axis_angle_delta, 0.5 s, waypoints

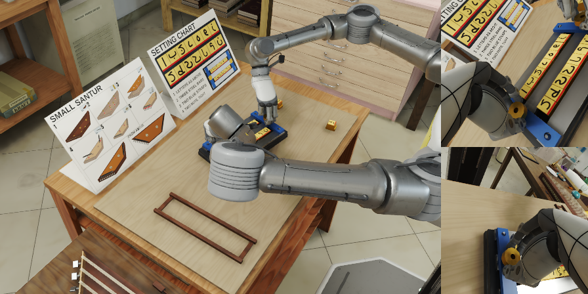R 628 -94 896, 0 -1 -100, -72 69 -1, 24, tips 15 30 134, 26 70 135, 7 70 135, -11 46 60. L 676 131 897, -1 0 -100, -79 61 1, 23, tips 15 -30 134, 26 -69 135, 7 -70 135, -11 -45 61. Base. Camera 115 921 1843, 41 -59 -70, -82 -57 0

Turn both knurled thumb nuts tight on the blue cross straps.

right position: -0.1 -0.2 0.0; rotation: 0.01 0.00 -1.00 31.0; gripper: 0.9; thumb: 0.2 2.4 -0.9; index: -0.2 -1.3 -0.4; middle: 0.0 -1.1 -0.4; ring: 0.0 0.0 0.0
left position: 0.1 -0.1 0.0; rotation: -0.02 -0.02 -1.00 28.5; gripper: 0.8; thumb: 0.1 -2.4 -0.8; index: -0.2 1.2 -0.4; middle: 0.0 1.2 -0.5; ring: 0.0 -0.2 -0.1
base: 0.0 0.0 0.0
